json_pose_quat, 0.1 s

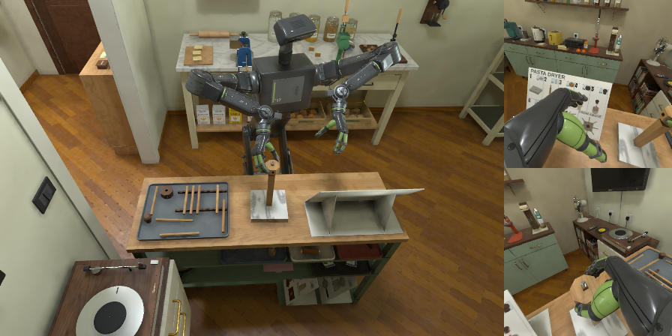R 510 -205 1103, 59 37 -72, 53 -85 -1, 52, tips 15 12 124, 24 79 125, 6 79 126, -10 43 56, -22 42 51. L 465 54 1141, 21 -62 -76, -95 -31 -1, 96, tips 15 12 123, 21 -106 124, 4 -106 125, -13 -107 122, -28 -104 102. Base. Camera 1326 -527 1999, -67 19 -72, 26 97 2
{"right": {"position": [0.510, -0.205, 1.103], "rotation": [0.107, -0.892, -0.252, -0.359], "gripper": 0.052, "thumb": [0.015, 0.012, 0.124], "index": [0.024, 0.079, 0.125], "middle": [0.006, 0.079, 0.126], "ring": [-0.010, 0.043, 0.056], "little": [-0.022, 0.042, 0.051]}, "left": {"position": [0.465, 0.054, 1.141], "rotation": [0.201, 0.759, -0.552, 0.282], "gripper": 0.096, "thumb": [0.015, 0.012, 0.123], "index": [0.021, -0.106, 0.124], "middle": [0.004, -0.106, 0.125], "ring": [-0.013, -0.107, 0.122], "little": [-0.028, -0.104, 0.102]}, "base": [0.000, 0.000, 0.000]}

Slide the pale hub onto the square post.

{"right": {"position": [0.511, -0.206, 1.098], "gripper": 0.037, "thumb": [0.017, 0.044, 0.117], "index": [0.023, 0.065, 0.123], "middle": [0.006, 0.062, 0.121], "ring": [-0.011, 0.043, 0.055], "little": [-0.021, 0.042, 0.051]}}
